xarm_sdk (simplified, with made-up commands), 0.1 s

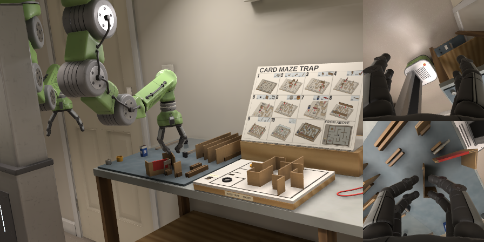R 440 -102 80, 0 0 -100, -79 61 0, 17, tips 18 -16 146, 18 17 147, -18 16 147, -18 -17 146. L 341 467 137, 0 0 -100, 83 -55 0, 126, tips 18 74 147, 18 -74 147, -18 -74 147, -18 74 147. Base. Camera -624 -1189 462, 71 68 -18, 68 -73 -10
right.set_servo_cartesian([440.1, -102.3, 80.5, 180.0, -0.4, -127.6])
right.set_gripper_position(115)
right.move_thumb(18.4, -16.2, 146.3)
right.move_index(18.4, 16.9, 146.9)
right.move_middle(-18.4, 16.4, 146.7)
right.move_ring(-18.4, -17.0, 146.2)
left.set_servo_cartesian([340.9, 467.5, 136.9, -179.9, 0.0, 56.4])
left.set_gripper_position(850)
left.move_thumb(18.4, 74.0, 146.6)
left.move_index(18.4, -74.1, 146.5)
left.move_middle(-18.4, -74.1, 146.5)
left.move_ring(-18.4, 74.1, 146.5)
base.move(0.0, 0.0, 0.0)

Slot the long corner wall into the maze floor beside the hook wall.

right.set_servo_cartesian([439.4, -103.2, 74.0, 180.0, -0.4, -127.6])
right.set_gripper_position(80)
right.move_thumb(18.4, -12.2, 146.3)
right.move_index(18.4, 11.9, 146.9)
right.move_middle(-18.4, 11.4, 146.7)
right.move_ring(-18.4, -13.0, 146.2)
left.set_servo_cartesian([340.8, 467.7, 136.8, -179.9, 0.0, 56.4])
